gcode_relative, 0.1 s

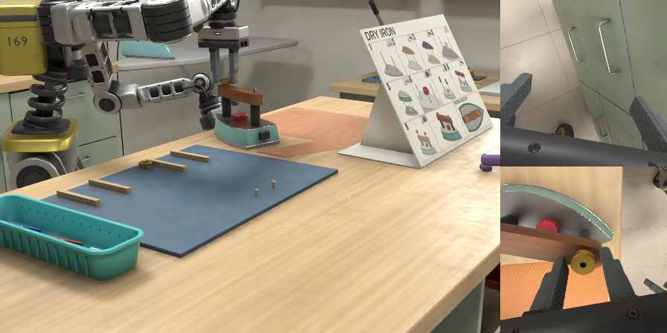R 406 -168 1037, 3 0 -100, -78 63 -2, 36. L 445 195 762, 29 -30 -91, 19 -91 36, 110. Base. Camera 229 -1784 1316, 14 95 -29, 99 -15 -2

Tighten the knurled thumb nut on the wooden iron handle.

T1 G91 G1 X0.0 Y0.0 Z0.0 A-0.2 B-0.1 C0.1 S36.3
